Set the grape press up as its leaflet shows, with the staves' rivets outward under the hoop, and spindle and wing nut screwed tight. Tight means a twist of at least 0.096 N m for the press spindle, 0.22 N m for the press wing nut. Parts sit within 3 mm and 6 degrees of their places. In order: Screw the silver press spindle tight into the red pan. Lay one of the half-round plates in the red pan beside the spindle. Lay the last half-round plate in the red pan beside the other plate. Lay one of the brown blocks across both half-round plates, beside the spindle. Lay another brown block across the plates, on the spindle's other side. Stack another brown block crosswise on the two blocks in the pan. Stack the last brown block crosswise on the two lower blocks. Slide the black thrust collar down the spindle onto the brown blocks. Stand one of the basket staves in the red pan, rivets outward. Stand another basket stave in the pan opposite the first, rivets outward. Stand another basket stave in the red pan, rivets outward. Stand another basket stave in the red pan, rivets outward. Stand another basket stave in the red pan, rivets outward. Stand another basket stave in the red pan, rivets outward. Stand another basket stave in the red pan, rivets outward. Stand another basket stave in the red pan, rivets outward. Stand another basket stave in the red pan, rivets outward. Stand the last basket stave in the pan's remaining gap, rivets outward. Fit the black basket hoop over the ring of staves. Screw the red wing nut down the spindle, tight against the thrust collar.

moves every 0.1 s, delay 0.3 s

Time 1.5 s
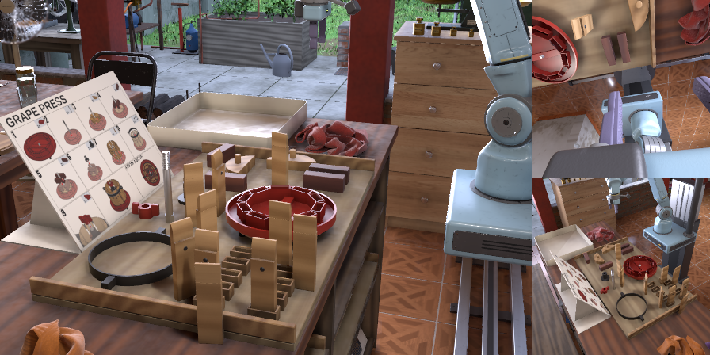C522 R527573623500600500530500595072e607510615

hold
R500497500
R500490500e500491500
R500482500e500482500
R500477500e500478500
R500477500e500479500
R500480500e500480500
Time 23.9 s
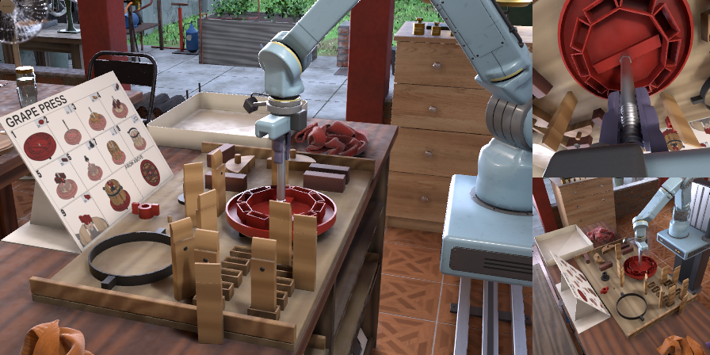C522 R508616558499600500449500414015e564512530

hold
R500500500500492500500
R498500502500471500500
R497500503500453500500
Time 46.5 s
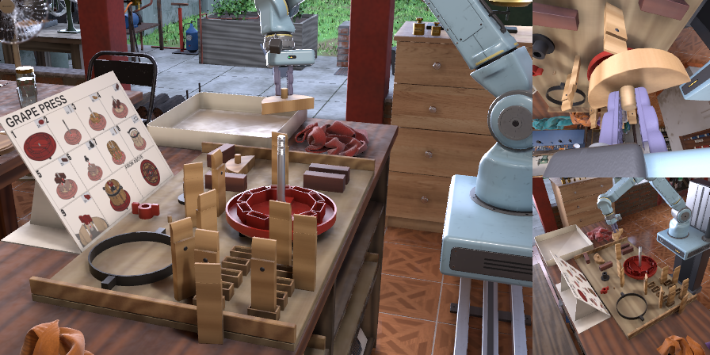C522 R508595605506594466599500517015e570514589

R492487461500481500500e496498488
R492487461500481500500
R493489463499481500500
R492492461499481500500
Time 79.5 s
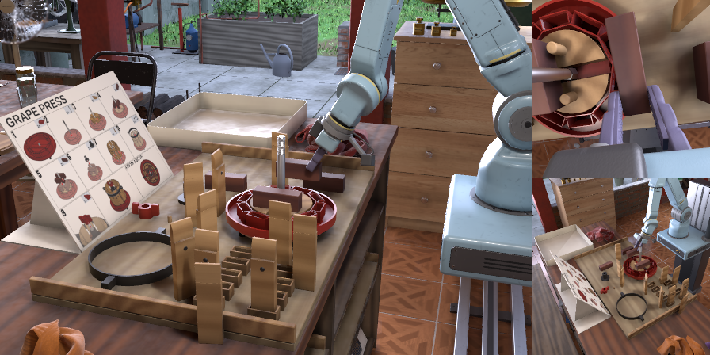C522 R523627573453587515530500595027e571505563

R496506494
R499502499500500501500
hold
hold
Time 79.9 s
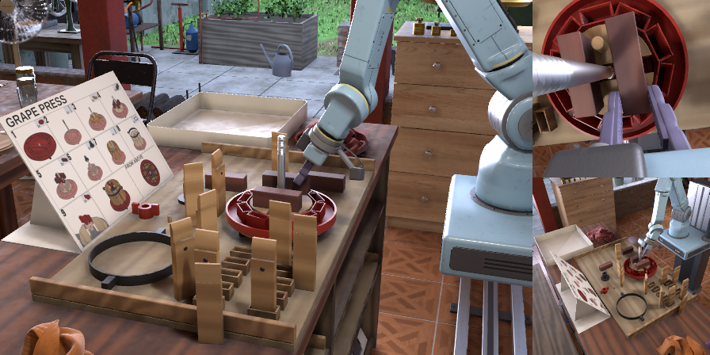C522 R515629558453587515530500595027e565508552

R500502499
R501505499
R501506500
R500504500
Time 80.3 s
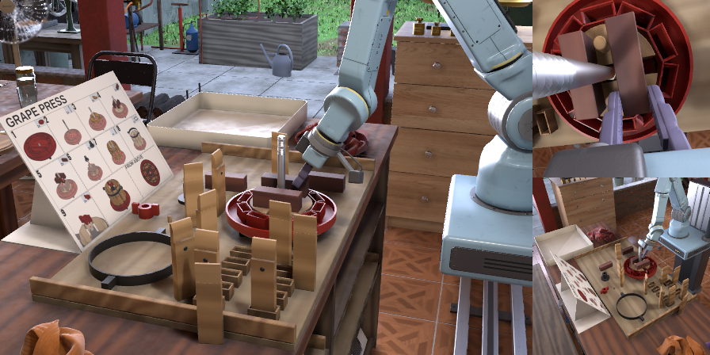C522 R515630558452586515530500595027e565508552

hold
hold
R500501500500501500510
R500501500500501500508
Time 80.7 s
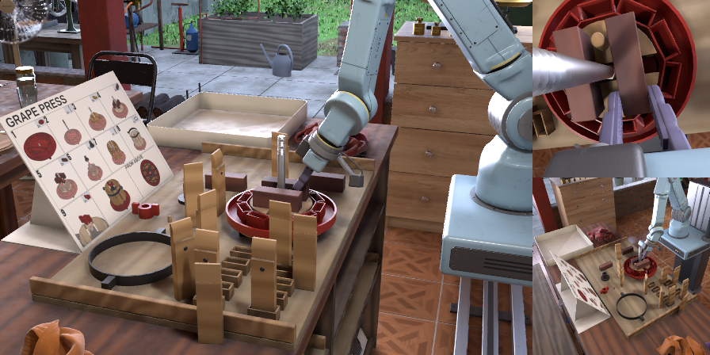C522 R515632558452586515530500595027e563510552

hold
hold
hold
hold
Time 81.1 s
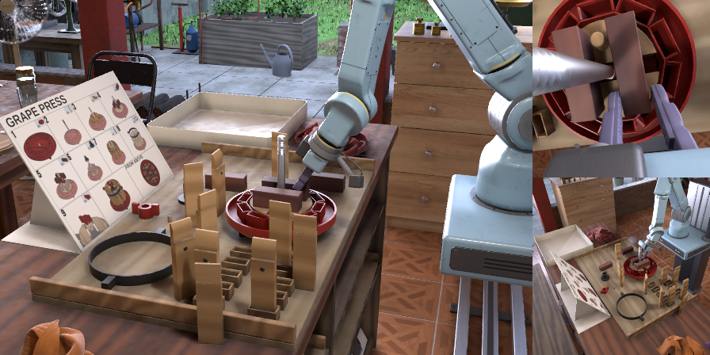C522 R515632558452586516531500595031e563510552

R500497499
R499494499
R499492499
R500490500
R500485500
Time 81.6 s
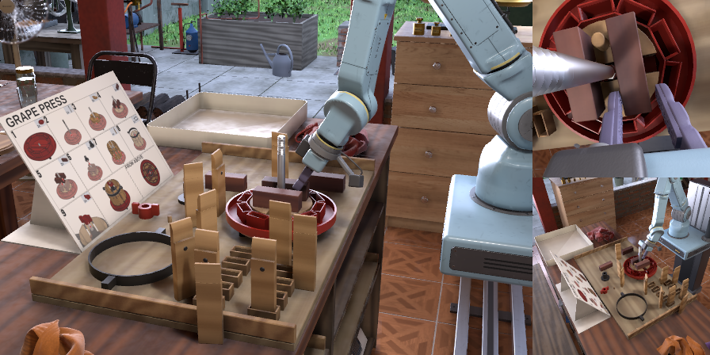C522 R515632558452586516531500595035e563509551

R500480500500500500507
R500472500
R500464500
R500467500
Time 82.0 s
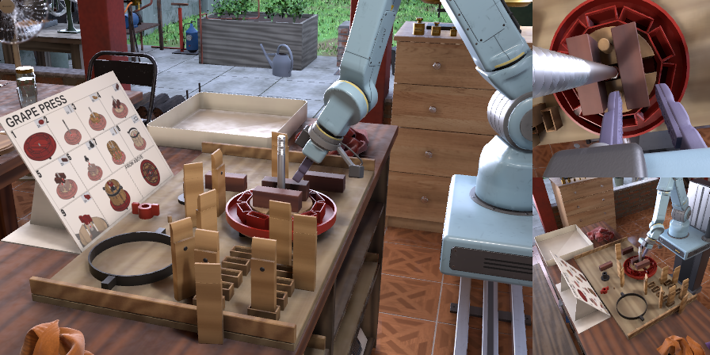C522 R515625558452586516531500595036e568506550

R499476501500500499500
R498480501
R498480500
R499480501500500499500
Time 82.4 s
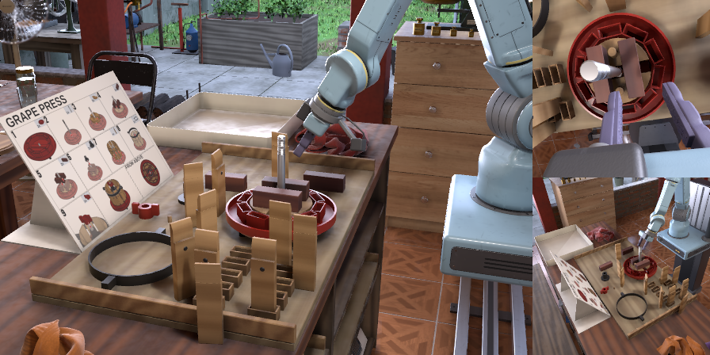C522 R515612558452587515531500595042e581499543

R493482508499499497500
R485484516498499493500
R479496524497500490500
R475509526496500488500
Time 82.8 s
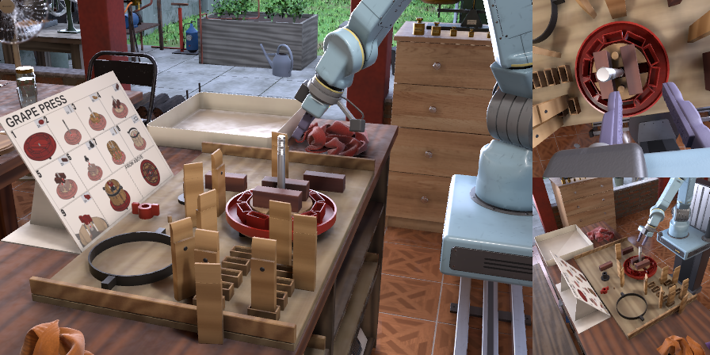C522 R514604558453587515531500595042e589498533

R473519529496499487500
R473525529496499487500
R473528529496499487500
R472529530496499487500
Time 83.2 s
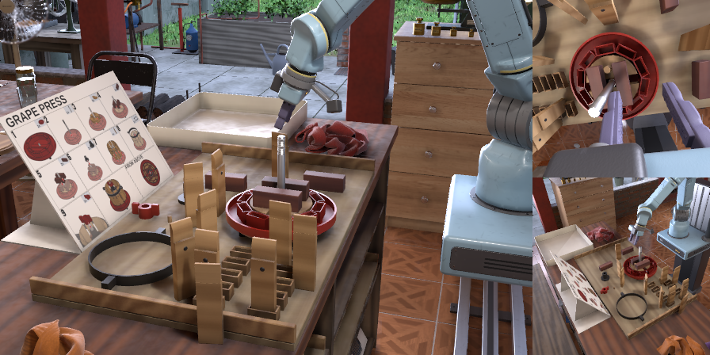C522 R504603569468594510529500596042e578503531

R472530531496499486500
R473529530496499486500
R473529529496500487500
R474528528496500488500
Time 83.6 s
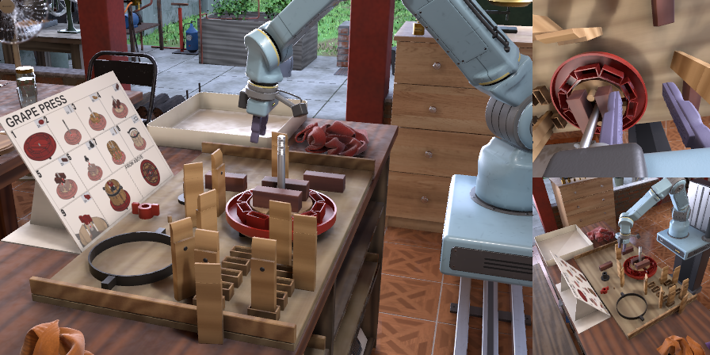C522 R492615582488599503528500596042e555517537

R476526526496499489500
R478524524497499489500
R479524522497499490500
R484523517498500493500
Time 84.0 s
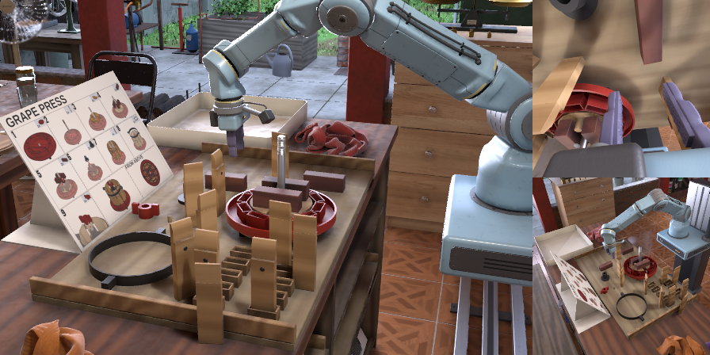C522 R480628594509600498527500596042e536538550

R490520510499500496500
R495512504499500498500
hold
hold
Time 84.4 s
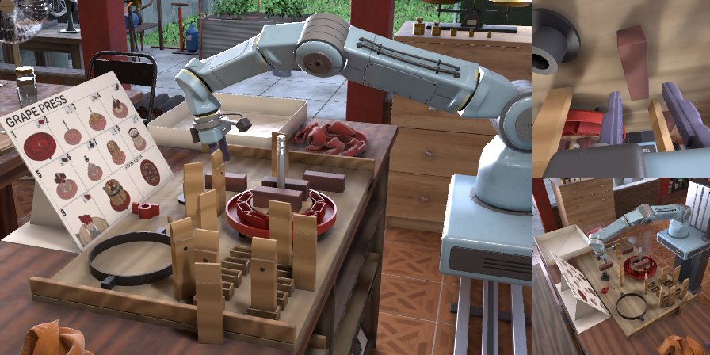C522 R472638603522597494526500597042e527560564

hold
R493508502
R488516504
R490520504
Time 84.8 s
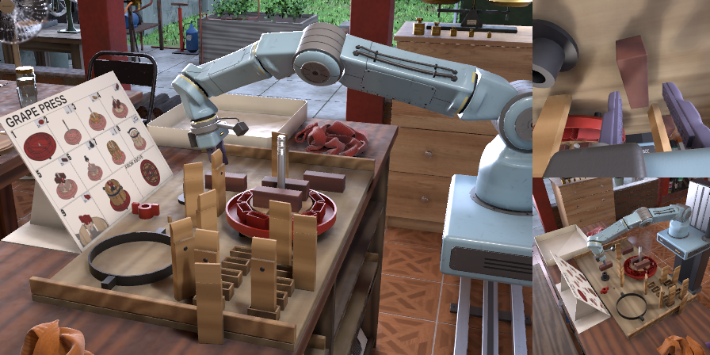C522 R472640603524597494526500597042e526566567

R495517502500500501500
R499509502
R500503502
hold
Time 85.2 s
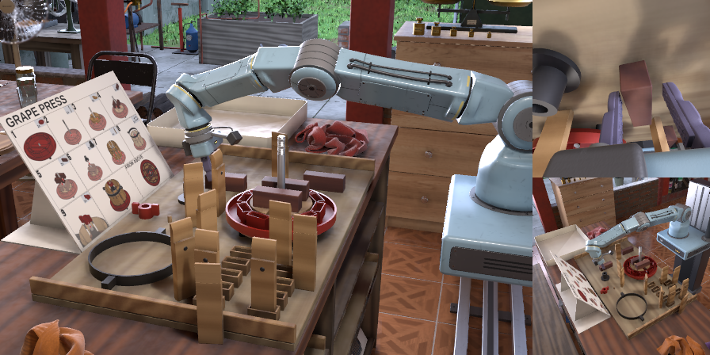C522 R468646605524597494526500597042e525574570

hold
R500500500500500500460
R500500500500500500460
R500500500500500500460
hold
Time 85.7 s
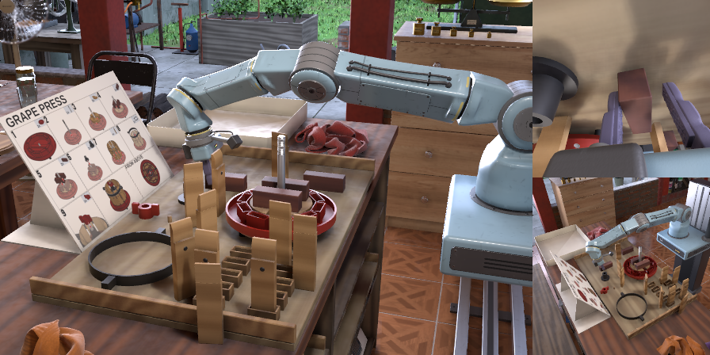C522 R468648605523597494526500597042e525575571

hold
hold
hold
hold
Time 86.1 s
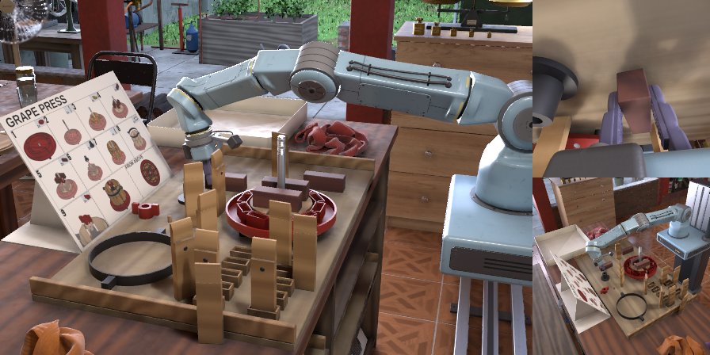C522 R468648605523597494526500597027e525575571

R501489499500501500500
R502478497500504500500
R507467492501510500500
R512461486500517500500e507460480
R517462479500523500500e509458473
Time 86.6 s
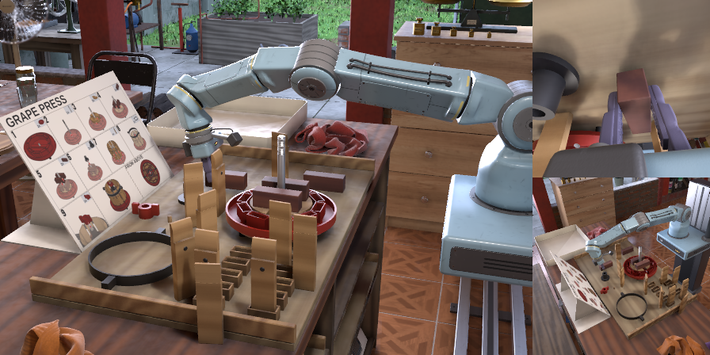C522 R468645605523597493527500596027e525574571

R520468475500528499500e511459470
R521475473500531499500e513463469
R521480473499531500500e514467469
R521484473499531500500
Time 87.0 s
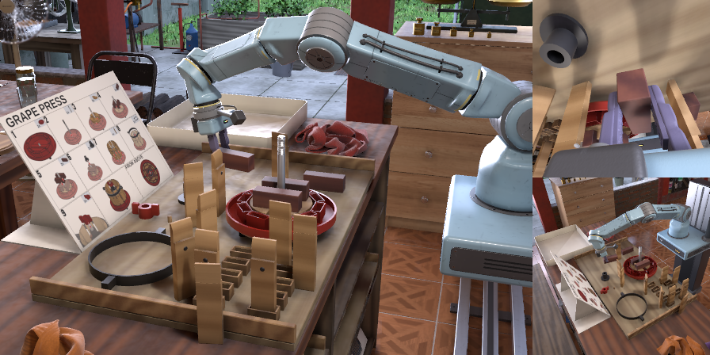C522 R474629598519597487554500584027e528558562

R521487473500531499500
R521489473500532499500
R521490474500532500500
R521492475499531500500e516485466
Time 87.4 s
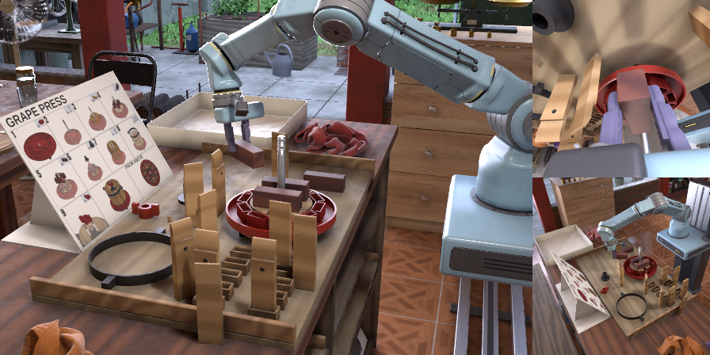C522 R483621586511597479587501549027e534543549

R520495475499530499500e515490465
R518500476500527499500e513494467
R516507480500524500500e510499470
R511513487500516500500
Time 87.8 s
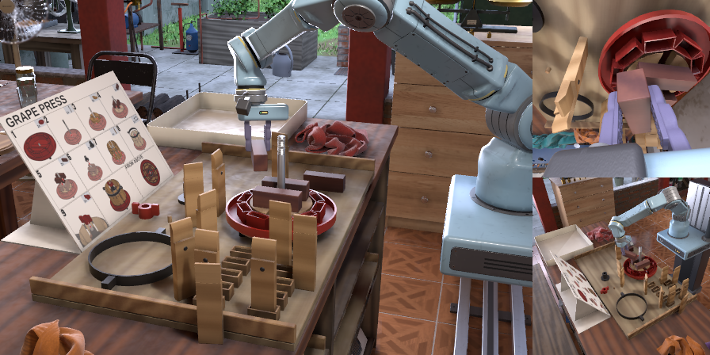C522 R493617574499597476600501502027e542534534

R506516493500508500500
R502511498
hold
hold
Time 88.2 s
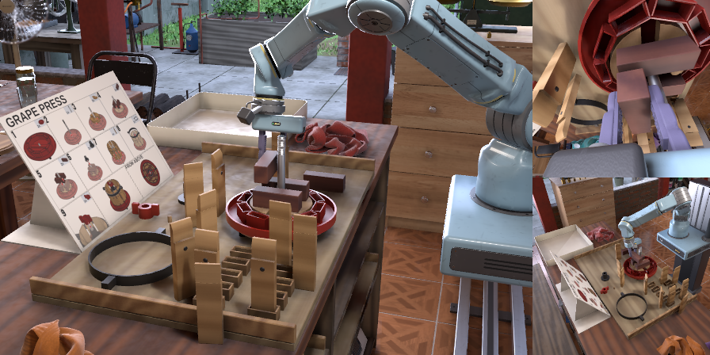C522 R499621567492597477596501472027e546533521

hold
R500502500499501499500
R501504500
R500505500
R500504499
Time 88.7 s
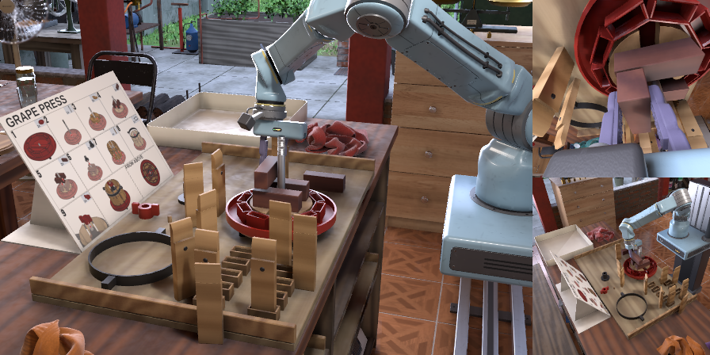C522 R499623566492597477595501470027e545534520

hold
hold
R500500500
hold
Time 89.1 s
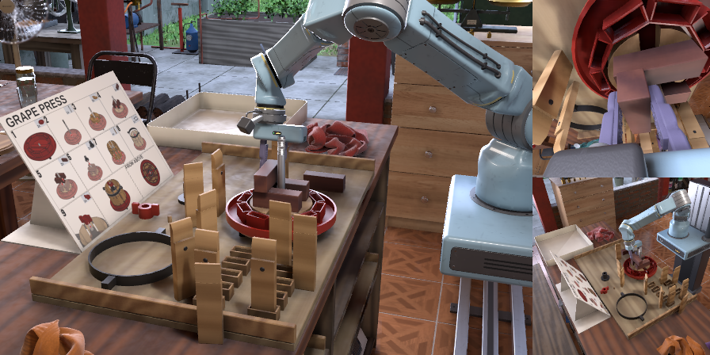C522 R499625566492597477595500470027e544536520

R500500500500500500510
R500500500500500500508
hold
hold
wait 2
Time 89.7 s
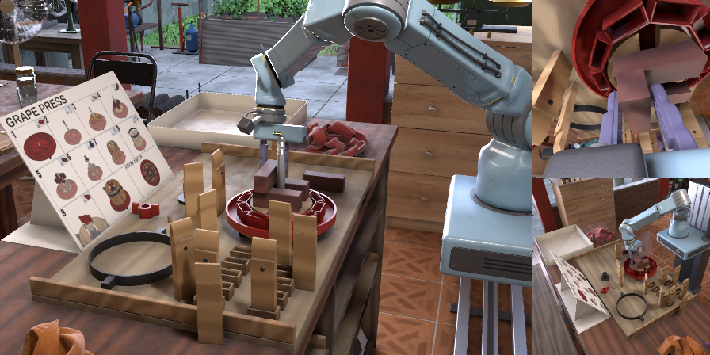C522 R499625566492597477595500470031e544536520

R499497500
R499494500
R500492501
R500490501
R501486501
R503482502501497500507
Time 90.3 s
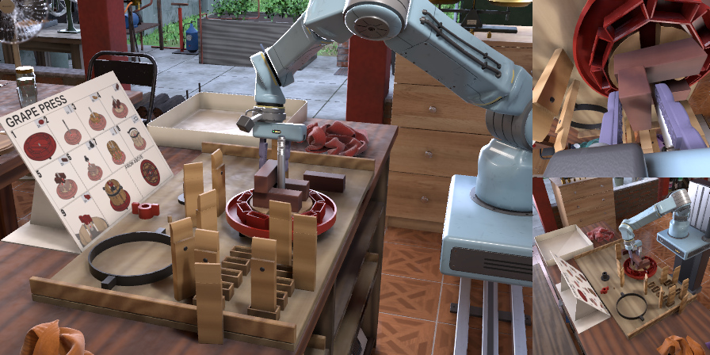C522 R499624566492597476595500470035e545535520

R508484505502492499500
R513490508503488499500
R516497511503485499500
R518504512504483499500e503495505
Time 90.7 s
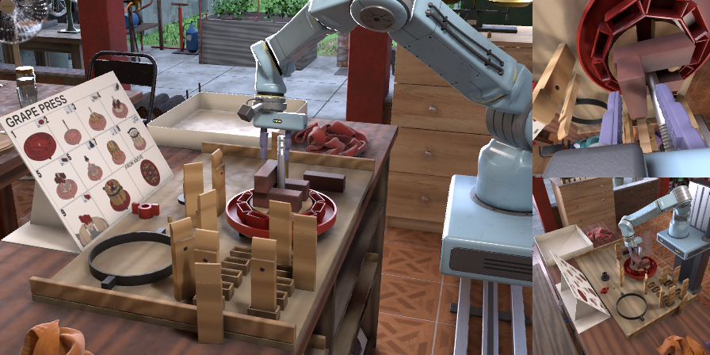C522 R499618567493597477596500471038e548531521

R519509513504482500500e501497504
R519511513504482500500
R519511514505483500500
R518511513505483501500
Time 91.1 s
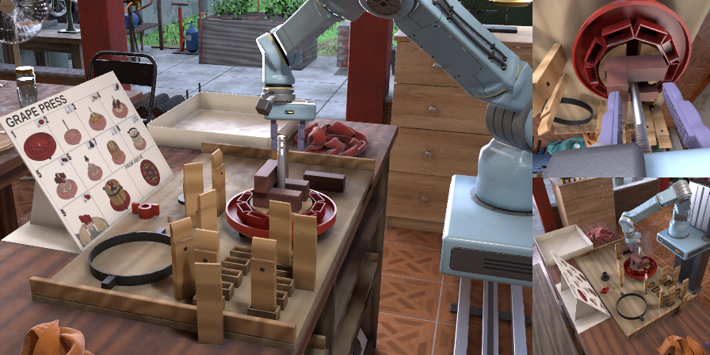C522 R505615571498598480599500490042e550527524

R519511512504482501500
R519511513504482501500
R518511513504482501500
R518511512504483501500
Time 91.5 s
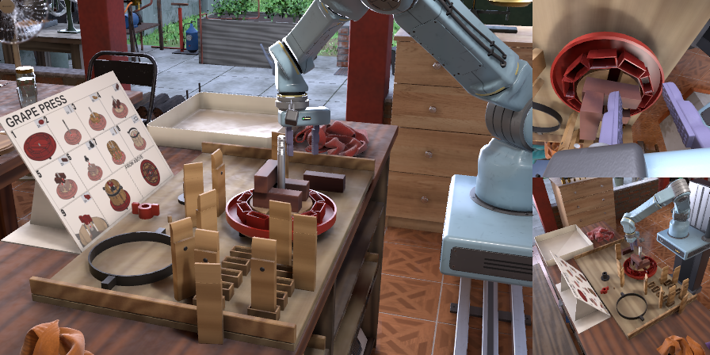C522 R515621577502599488598501521042e551525527

R518511513504483502500
R518511513504482502500
R518511513504482502500e502495513
R518511513504482503500e502495516
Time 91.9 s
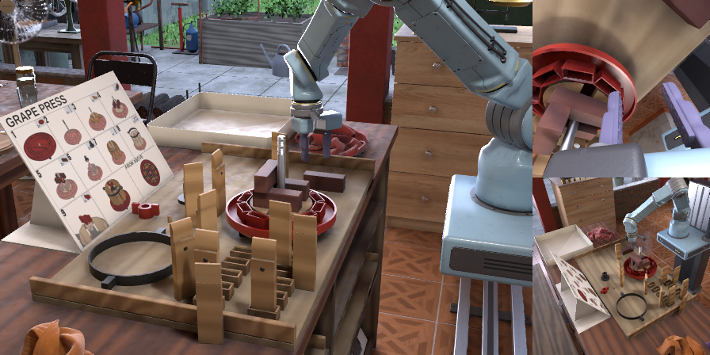C522 R523626583503600494588500547042e552522531

R518512513503482503500
R518511513503483503500
R518511512503482503500
R518511512502482503500
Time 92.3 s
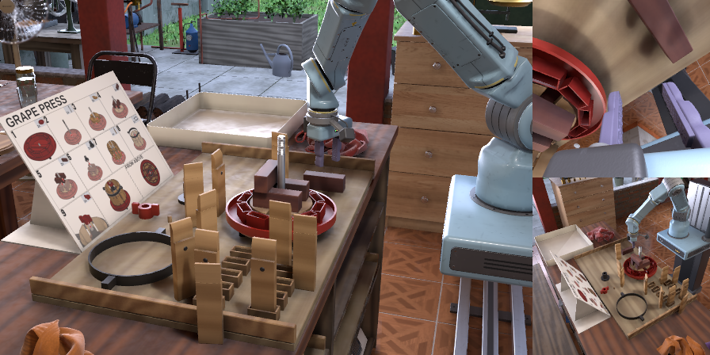C522 R531631589499600500572500569042e553520538

R517511512502483504500
R516510511502484504500
R513508509502487503500
R508507506501491502500
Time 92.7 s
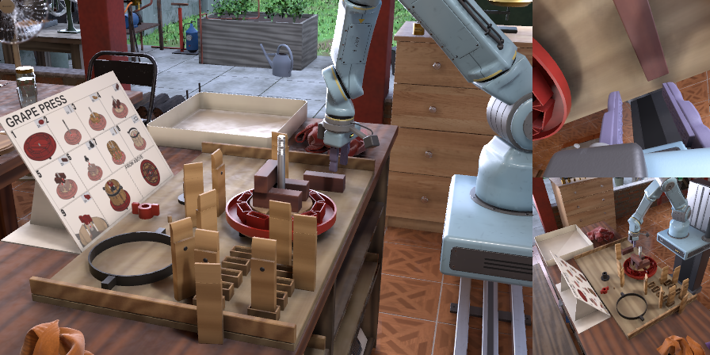C522 R539636594494600503550500586042e555516552

R504504503500495501500
hold
hold
hold
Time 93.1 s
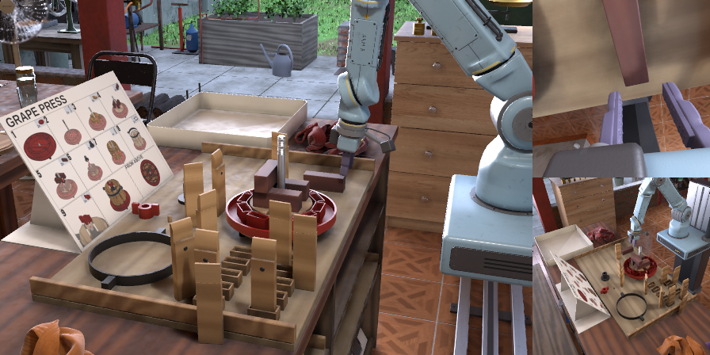C522 R544640598488599504532500595042e559514568

R494505502
R488510503
R490513503
R495512502
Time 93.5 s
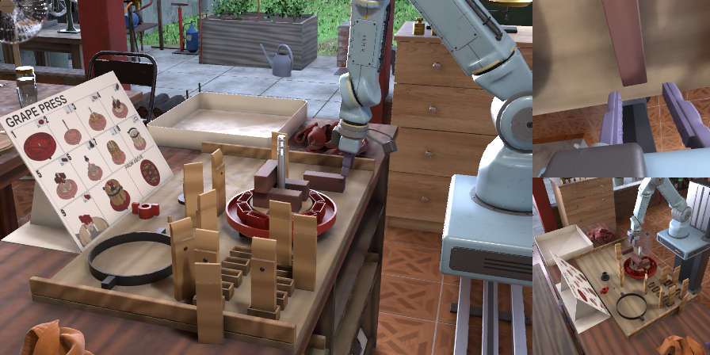C522 R544641599488599504531500595042e560514569

R499507502
R500502502
hold
R500500501
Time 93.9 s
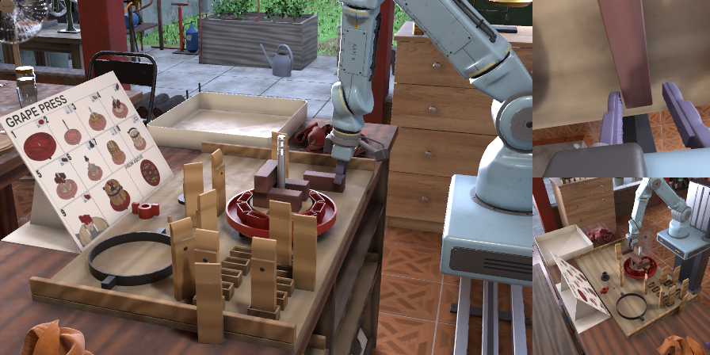C522 R540646600488599504531500595042e555519571

R500500501500500500460
R500500500500500500460
R500500500500500500460
R500500500500500500465
hold
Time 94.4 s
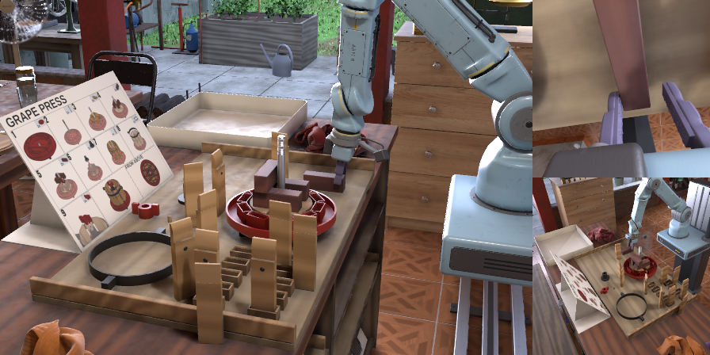C522 R541646601488599504531500595042e555519572

hold
hold
hold
R500489499500499500500
